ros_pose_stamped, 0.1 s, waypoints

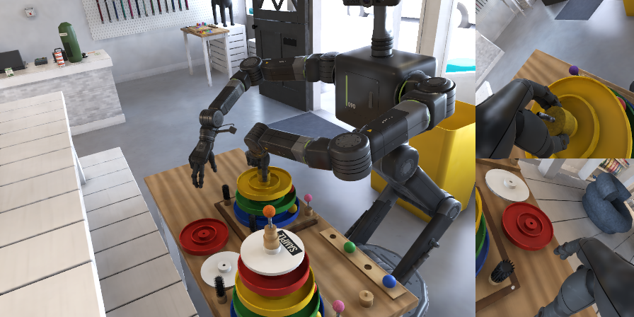R 560 -272 132, 0 0 -100, 81 59 0, 96, tips 15 -11 123, 24 105 125, 6 105 126, -10 40 66, -21 39 60. L 400 -113 170, 0 0 -100, 36 93 0, 37, tips 15 -20 124, 24 -72 126, 6 -72 125, -10 -42 56, -22 -41 51. Base. Camera 890 880 845, -33 -81 -48, -90 42 -10
right_pose: {position: {x: 0.5602, y: -0.2725, z: 0.1324}, orientation: {x: 0.451, y: 0.892, z: 0.000, w: 0.001}}
right_gripper: {position: 0.0960}
right_thumb: {thumb_x: 0.0149, thumb_y: -0.0107, thumb_z: 0.1235}
right_index: {index_x: 0.0235, index_y: 0.1047, index_z: 0.1246}
right_middle: {middle_x: 0.0064, middle_y: 0.1045, middle_z: 0.1257}
right_ring: {ring_x: -0.0101, ring_y: 0.0402, ring_z: 0.0658}
right_little: {little_x: -0.0210, little_y: 0.0393, little_z: 0.0596}
left_pose: {position: {x: 0.4004, y: -0.1126, z: 0.1698}, orientation: {x: -0.183, y: -0.983, z: 0.001, w: 0.000}}
left_gripper: {position: 0.0365}
left_thumb: {thumb_x: 0.0151, thumb_y: -0.0205, thumb_z: 0.1241}
left_index: {index_x: 0.0243, index_y: -0.0715, index_z: 0.1256}
left_middle: {middle_x: 0.0064, middle_y: -0.0725, middle_z: 0.1248}
left_ring: {ring_x: -0.0102, ring_y: -0.0418, ring_z: 0.0560}
left_little: {little_x: -0.0216, little_y: -0.0411, little_z: 0.0511}
base: {forward: 0.0000, left: 0.0000, turn_left: 0.000}

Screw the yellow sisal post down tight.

right_pose: {position: {x: 0.5603, y: -0.2730, z: 0.1318}, orientation: {x: 0.451, y: 0.893, z: -0.001, w: 0.001}}
right_thumb: {thumb_x: 0.0150, thumb_y: -0.0113, thumb_z: 0.1233}
right_index: {index_x: 0.0240, index_y: 0.1042, index_z: 0.1242}
right_middle: {middle_x: 0.0063, middle_y: 0.1047, middle_z: 0.1257}
right_ring: {ring_x: -0.0102, ring_y: 0.0402, ring_z: 0.0653}
right_little: {little_x: -0.0215, little_y: 0.0393, little_z: 0.0591}
left_pose: {position: {x: 0.4004, y: -0.1127, z: 0.1699}, orientation: {x: -0.407, y: -0.913, z: 0.000, w: 0.001}}
left_gripper: {position: 0.0215}
left_thumb: {thumb_x: 0.0162, thumb_y: -0.0401, thumb_z: 0.1196}
left_index: {index_x: 0.0228, index_y: -0.0608, index_z: 0.1234}
left_middle: {middle_x: 0.0062, middle_y: -0.0626, middle_z: 0.1220}
left_ring: {ring_x: -0.0100, ring_y: -0.0417, ring_z: 0.0566}
left_little: {little_x: -0.0209, little_y: -0.0406, little_z: 0.0518}
base: {forward: 0.0000, left: 0.0001, turn_left: 0.000}
